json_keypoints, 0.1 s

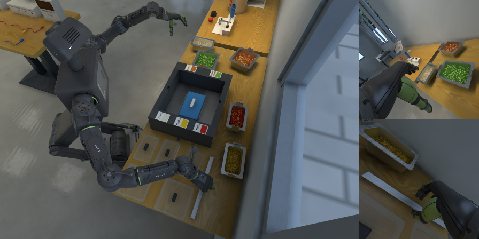R 536 -533 29, -2 -2 -100, 87 -50 -1, 35, tips 15 22 124, 24 72 125, 7 72 125, -10 41 65, -21 39 60. L 562 405 258, 27 -2 -96, -88 -42 -24, 96, tips 15 12 123, 21 -106 124, 4 -106 125, -13 -107 122, -28 -104 102. Base. Camera 383 -795 1065, 8 54 -84, 99 -16 -1
{"right": {"points": [538.3, -531.0, 149.5, 512.4, -519.2, 29.7, 560.2, -546.7, 29.3], "thumb": [15.1, 21.7, 124.4], "index": [24.0, 72.1, 125.4], "middle": [6.7, 71.7, 125.1], "ring": [-10.0, 40.7, 65.5], "little": [-21.2, 39.0, 59.7]}, "left": {"points": [529.7, 407.7, 373.4, 511.6, 381.1, 244.0, 613.3, 429.5, 271.9], "thumb": [15.1, 12.0, 123.1], "index": [21.1, -105.7, 124.2], "middle": [4.0, -106.2, 125.3], "ring": [-12.6, -106.9, 121.5], "little": [-28.1, -104.4, 102.2]}, "base": [0.0, 0.0, 0.000]}

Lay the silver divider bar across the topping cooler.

{"right": {"points": [537.2, -529.8, 132.2, 512.8, -517.3, 12.1, 560.6, -544.7, 12.2], "thumb": [15.3, 21.7, 124.3], "middle": [6.6, 71.8, 125.1], "ring": [-10.0, 40.8, 65.6], "little": [-21.2, 39.3, 59.3]}, "left": {"points": [529.7, 407.5, 373.4, 511.6, 380.9, 244.1, 613.3, 429.3, 271.9]}}
